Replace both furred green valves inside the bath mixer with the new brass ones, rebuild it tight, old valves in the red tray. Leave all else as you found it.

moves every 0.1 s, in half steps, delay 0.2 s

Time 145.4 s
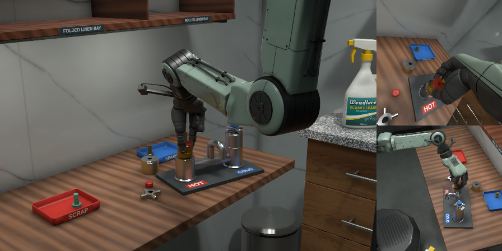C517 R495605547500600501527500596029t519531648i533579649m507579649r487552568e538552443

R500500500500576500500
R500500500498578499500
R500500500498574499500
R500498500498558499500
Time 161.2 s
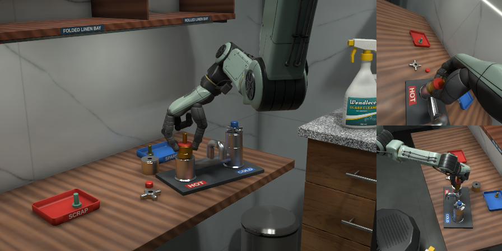C517 R495606547500600499402500518029t519531648i531580650m506580649r487550569e538548464

R500500500500566500500t508548478r500502499
R500500500500562500500
R500500500501558498500
R500500500501554498500
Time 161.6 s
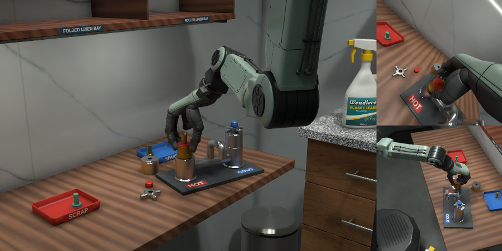C517 R495606547500600499425500566029t519531648i531580650m506580649r487551567e540551449

R500500500503552499500
R500500500502552501500
R500500500500552500500
R500500500500552500500
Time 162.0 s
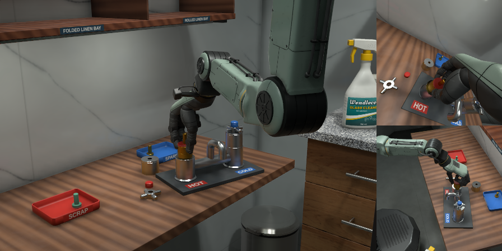C517 R495606547500600500458500591029t520531648i531580650m506579649r487552567e540552441

R500500500500552500500
R500500500500552500500
R500500500498554499500
R500500500498558499500
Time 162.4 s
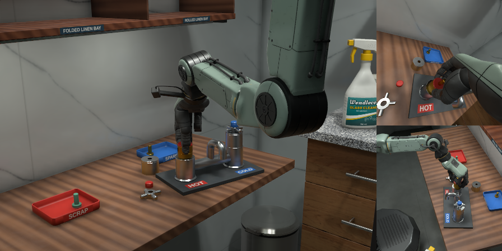C517 R495606547499600500497500600029t520531648i531580650m506579649r487552567e540552440

R500500500501562498500t505548478i496472489m501477490
R500500500501566498500
R500500500498572499500
R500500500497576501500
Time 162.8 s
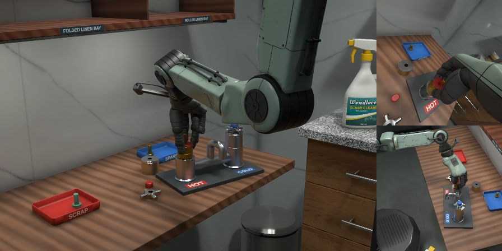C517 R495606547500600501541499591029t520531648i532580650m507580649r487552567e536552445

R500500500500576500500
R500500500500572500500
R500500500498558499500
R502500501498538499500
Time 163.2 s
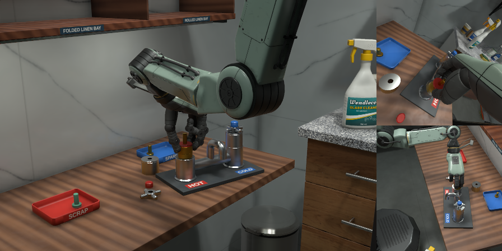C517 R495606547500600501584500554029t519531648i532580650m507580649r487552567e525548457

R502498501498518499500t506545481i495474490m500479491
Rt505538485i495478492m500482493
R502500501499500502500t505541484i495476492m500481492
Rt506546480i496474490m499478490
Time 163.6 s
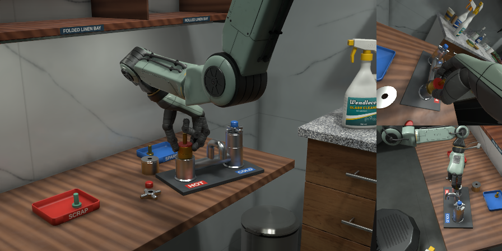C517 R495606547501600500595499531030t519531648i532580650m508580649r487552567e519545465

R501500498t507548478i496472489m499477490
Rt504532489i497482494m500486494
Rt501508499i499496499m500497499
R501500498500498500500t500499500i500501500m500501500
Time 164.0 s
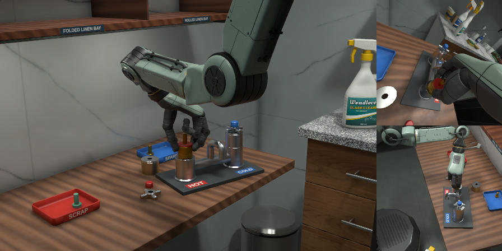C517 R495606547500600500595500531030t519531648i531580650m508580649r487552567e519545465

hold
R500500500t499500500i499501500m500501500
R500500500500498500500t499500500m500501500
R500500500500492500500t499498499i500503500m500504500
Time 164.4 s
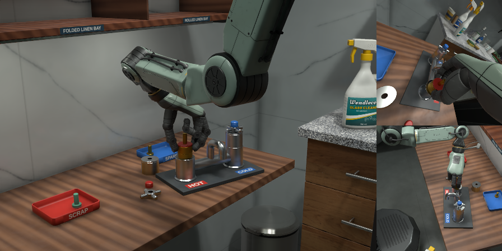C517 R495606547500600500595500532035t520528648i531582650m508581649r487552567e519545465

R500500500500476500500t500494500i500507500m501508500r500498504
R500500500500456500500t500494500i500508500r500497508
R501500498500438500500t500497500i500504499m500504500r500497509
R501498498502428501500i500500499m499500500r500498507
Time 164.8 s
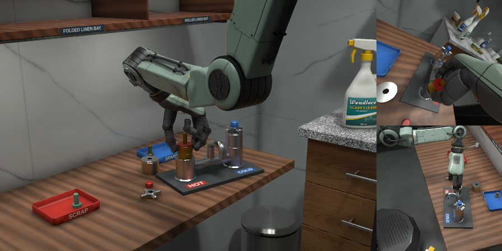C517 R495606547500600499589500545044t519524648i531587650m508587650r487551569e521546463

R500498500502424501500t501501500i500499500m500499500r500499505
R500500500502424501500r500500503
R500500500502430501500
R500500500502434501500
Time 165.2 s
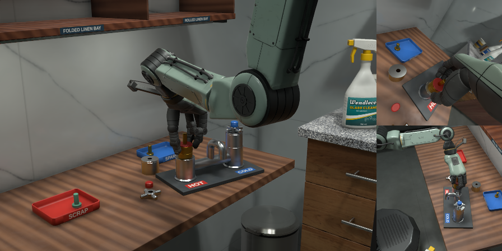C517 R495606547500600499553500585047t519523648i531589650m508589650r487548578e531550451

R500500500502438501500
R500500500502444501500
R500500500501448503500
R500500500501448503500
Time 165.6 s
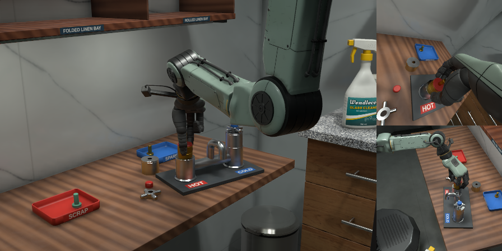C517 R495606547501600500505500600047t520523648i531589650m508589650r487548579e538552442

R502500501500448500500
R502500501500448500500
R500500500500448500500
R500500500500448500500
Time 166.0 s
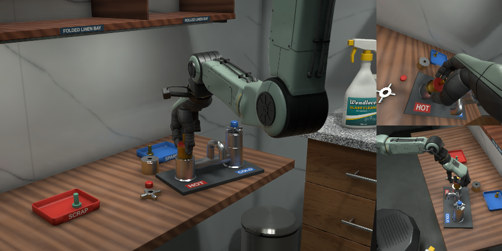C517 R495606547500600500466500594047t520523648i531589650m508589650r487548579e540552440

R500500500500446500500
R502500501499444502500
R502500501499440502500
R500500500500436500500
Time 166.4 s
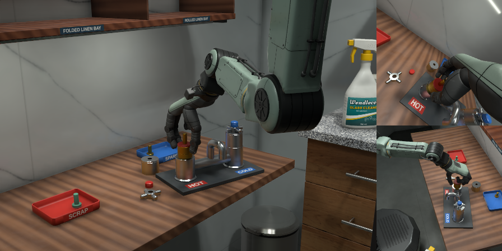C517 R495606547500600500431500572047t520523648i531589650m508589650r487548579e540552444

R500500500498430499500
R500500500498426499500
R501500503500424500500
R502500501498424499500
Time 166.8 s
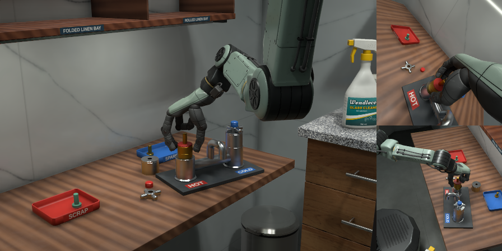C517 R495606547500600500404500529047t520523648i531589650m508589650r487548579e539550456

R500498500498424499500
R500500500498422499500
R500500500498422499500
R500500500499422497500
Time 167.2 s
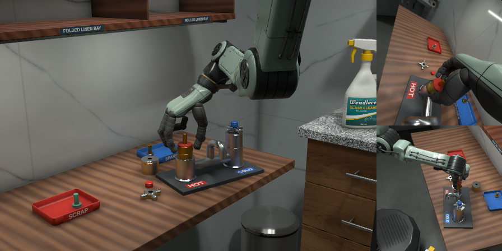C517 R495606547499600501404500470047t520523648i531589650m508589650r487548579e537544474

R500500500499422497500
R500498500499430497500
R500498500499446497500
R499500497499464497500
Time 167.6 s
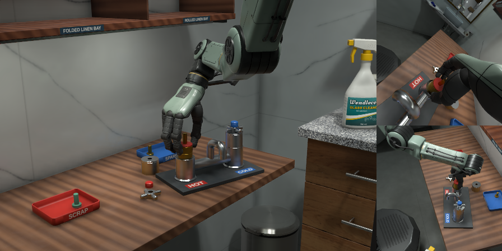C517 R495606547499600501437500422047t520523648i531589650m508589650r487548579e531535490

hold
hold
hold
Ri500499500m500499500
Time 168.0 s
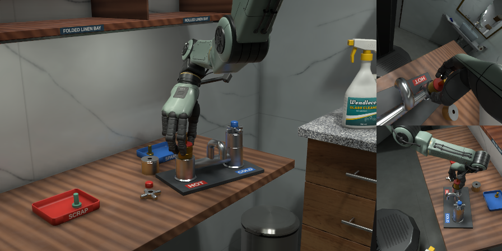C517 R495606547500600500456500410047t520523648i531589650m508589650r487548579e526530496

Rt500504500i500495500m500496500
Rm500495500
Rt500504500i500495500
R500500500500502500500t500503500i500495500m500495500
Rt500503500i500495500m500496500
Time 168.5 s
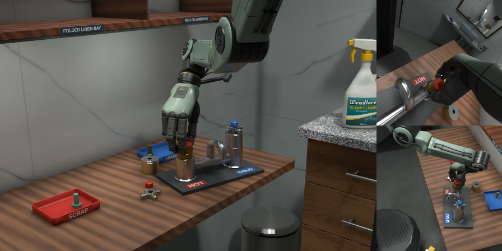C517 R495606547500600500455500410041t520526648i531585650m508585650r487548579e526530496

Rt500498500i500495500m500499500
R500500500500504500500t500509499i499496499m500496499
R502500501500522500500t502530492i498487496m499487495r500500497
R502500501500540500500t505548481i497478492m499478490r500500496
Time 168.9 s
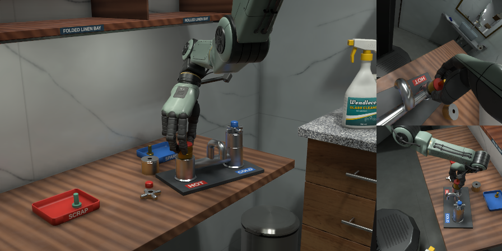C517 R495606547500600500455500411036t520526648i531581650m508582650r487548579e526530496

R500500500500558500500t507550477i497475490m498475488
R500500500500574500500t507551477i497473490m499473488r500500497
R500498500502578501500t507550477r500500497
R498500499502578501500i496472490r500500497
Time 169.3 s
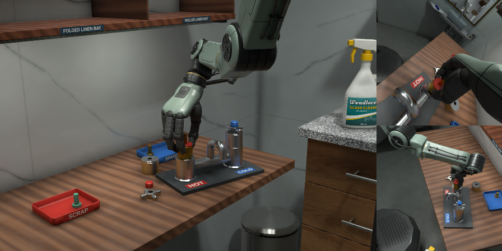C517 R495606547501600500431500428031t519531648i531580650m508581649r487549576e530535490

R501500498502580501500i494474490m497473488r500501497
R501500498502580501500t510550476r500501497
R500500500500578500500
R499500502500578500500t511550476i496473490r500501497
